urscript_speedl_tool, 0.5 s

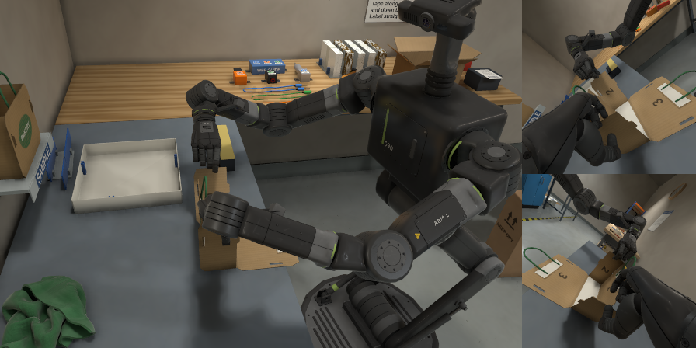R -94 655 924, 6 94 -33, 18 -34 -92, 13, tips 17 29 103, 17 70 108, 6 44 75, -10 40 66, -22 39 60. L -52 660 706, -5 98 20, 19 21 -96, 17, tips 17 -24 106, 17 -70 108, 6 -43 74, -10 -40 66, -22 -39 59. Base. Camera 799, 3 58 82, 100 -5 0

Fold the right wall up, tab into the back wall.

speedl(in_tool([0.001, 0.092, 0.008, -0.19, 0.00, 0.00]), a=5) # right
rq_move(209) # right
set_thumb([-0.001, -0.007, 0.006]) # right
set_index([0.000, 0.000, 0.000]) # right
set_middle([0.000, 0.000, 0.000]) # right
set_ring([0.000, 0.000, 0.000]) # right
set_little([0.000, 0.000, 0.000]) # right
speedl(in_tool([0.000, 0.001, 0.000, 0.00, 0.00, 0.00]), a=5) # left
rq_move(208) # left
set_thumb([0.000, 0.000, 0.000]) # left
set_index([0.000, 0.000, 0.000]) # left
set_middle([0.000, 0.000, 0.000]) # left
set_ring([0.000, 0.000, 0.000]) # left
set_little([0.000, 0.000, 0.000]) # left
set_base([0.000, 0.000, 0.000])
